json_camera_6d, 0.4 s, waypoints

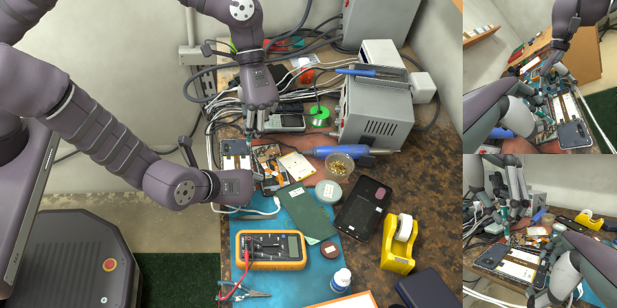R 8 68 914, 3 15 99, 100 -7 -2, 41, tips 15 2 134, 15 81 135, 7 35 80, -9 32 70, -22 32 62. L 41 -60 910, -2 68 73, -30 -70 65, 3, tips 15 -33 139, 24 -49 140, 7 -54 141, -9 -29 61, -22 -33 54. Camera 1549, 1 -63 -78
{"right": {"position": [0.008, 0.068, 0.914], "rotation": [-0.067, -0.985, 0.157, 0.997, -0.071, -0.019], "gripper": 0.041, "thumb": [0.015, 0.002, 0.134], "index": [0.015, 0.081, 0.135], "middle": [0.007, 0.035, 0.080], "ring": [-0.009, 0.032, 0.070], "little": [-0.022, 0.032, 0.062]}, "left": {"position": [0.041, -0.060, 0.910], "rotation": [-0.953, 0.205, -0.221, -0.301, -0.700, 0.648], "gripper": 0.003, "thumb": [0.015, -0.033, 0.139], "index": [0.024, -0.049, 0.140], "middle": [0.007, -0.054, 0.141], "ring": [-0.009, -0.029, 0.061], "little": [-0.022, -0.033, 0.054]}}

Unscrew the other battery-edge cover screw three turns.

{"right": {"position": [0.008, 0.068, 0.914], "rotation": [-0.065, -0.985, 0.157, 0.997, -0.068, -0.018], "gripper": 0.040, "thumb": [0.015, 0.003, 0.134], "index": [0.015, 0.081, 0.135], "middle": [0.007, 0.035, 0.080], "ring": [-0.009, 0.032, 0.069], "little": [-0.022, 0.032, 0.062]}, "left": {"position": [0.039, -0.060, 0.910], "rotation": [-0.681, 0.550, -0.484, -0.732, -0.490, 0.473], "gripper": 0.000, "thumb": [0.016, -0.041, 0.137], "index": [0.023, -0.046, 0.138], "middle": [0.006, -0.048, 0.138], "ring": [-0.009, -0.029, 0.061], "little": [-0.022, -0.033, 0.055]}}
